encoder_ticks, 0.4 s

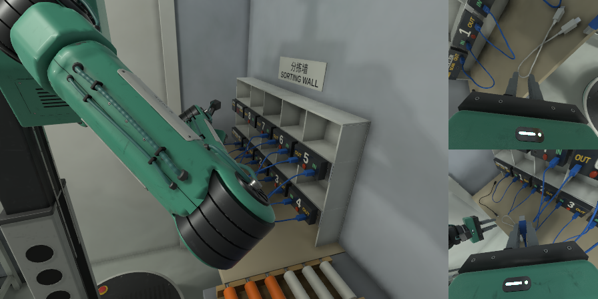R joints 43 44 -83 133 14 -55 49, 431 -31 270, 51 56 -65, 73 -69 -2, 15. L joints -18 34 -40 115 -32 -46 3, 388 184 72, 76 -8 -64, -60 -44 -66, 22. Torso joints 862. Base. Camera 190 -742 605, 32 85 -42, 94 -35 1
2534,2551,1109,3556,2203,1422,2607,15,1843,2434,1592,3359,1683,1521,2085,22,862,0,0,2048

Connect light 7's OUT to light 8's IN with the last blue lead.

2684,2598,1060,3573,2388,1600,2457,0,1871,2387,1619,3412,1848,1370,2089,22,863,0,0,2048
